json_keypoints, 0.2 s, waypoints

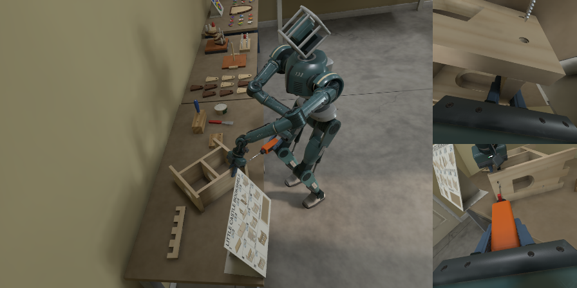R 387 171 109, 87 17 -45, 18 -98 -2, 42. L 686 235 105, 49 10 -87, -21 98 0, 18. Base. Camera 1013 1298 1386, -19 -71 -68, -90 40 -17
{"right": {"points": [282.3, 150.5, 163.6, 381.5, 201.6, 109.7, 392.9, 140.9, 108.4]}, "left": {"points": [627.9, 222.7, 209.3, 682.2, 253.8, 105.2, 690.2, 216.7, 105.3]}, "base": [0.0, 0.0, 0.000]}

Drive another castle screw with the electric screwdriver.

{"right": {"points": [281.9, 149.9, 161.1, 382.2, 197.4, 108.6, 392.9, 146.2, 108.6]}, "left": {"points": [627.3, 223.1, 209.4, 683.5, 246.0, 105.4, 688.1, 225.3, 105.4]}, "base": [0.0, 0.3, 0.000]}
